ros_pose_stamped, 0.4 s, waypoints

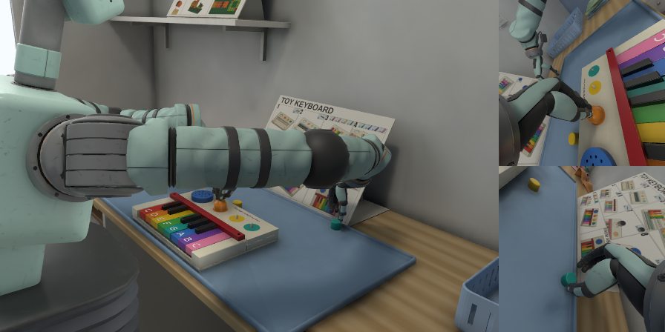R 683 -178 50, 0 0 -100, 49 87 0, 34, tips 13 16 104, 18 62 105, 3 63 105. L 469 10 78, 1 0 -100, -50 86 -1, 0, tips 12 -32 105, 18 -40 105, 3 -43 105. Base. Camera -96 -758 474, 61 72 -32, 77 -64 4
right_pose: {position: {x: 0.6829, y: -0.1782, z: 0.0497}, orientation: {x: 0.254, y: 0.967, z: 0.001, w: 0.001}}
right_gripper: {position: 0.0338}
right_thumb: {thumb_x: 0.0125, thumb_y: 0.0161, thumb_z: 0.1045}
right_index: {index_x: 0.0177, index_y: 0.0622, index_z: 0.1054}
right_middle: {middle_x: 0.0033, middle_y: 0.0628, middle_z: 0.1051}
left_pose: {position: {x: 0.4687, y: 0.0100, z: 0.0777}, orientation: {x: -0.260, y: 0.966, z: -0.003, w: 0.007}}
left_gripper: {position: 0.0000}
left_thumb: {thumb_x: 0.0124, thumb_y: -0.0324, thumb_z: 0.1053}
left_index: {index_x: 0.0180, index_y: -0.0405, index_z: 0.1050}
left_middle: {middle_x: 0.0030, middle_y: -0.0429, middle_z: 0.1047}
base: {forward: 0.0000, left: 0.0000, turn_left: 0.000}

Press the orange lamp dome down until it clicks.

right_pose: {position: {x: 0.6841, y: -0.1777, z: 0.0488}, orientation: {x: 0.254, y: 0.967, z: 0.000, w: 0.000}}
right_gripper: {position: 0.0334}
right_thumb: {thumb_x: 0.0128, thumb_y: 0.0158, thumb_z: 0.1040}
right_index: {index_x: 0.0177, index_y: 0.0619, index_z: 0.1047}
right_middle: {middle_x: 0.0034, middle_y: 0.0622, middle_z: 0.1059}
left_pose: {position: {x: 0.4681, y: 0.0110, z: 0.0679}, orientation: {x: -0.260, y: 0.966, z: 0.000, w: 0.002}}
left_thumb: {thumb_x: 0.0137, thumb_y: -0.0453, thumb_z: 0.1000}
left_index: {index_x: 0.0169, index_y: -0.0362, index_z: 0.1025}
left_middle: {middle_x: 0.0034, middle_y: -0.0400, middle_z: 0.1035}
base: {forward: 0.0000, left: 0.0002, turn_left: 0.000}
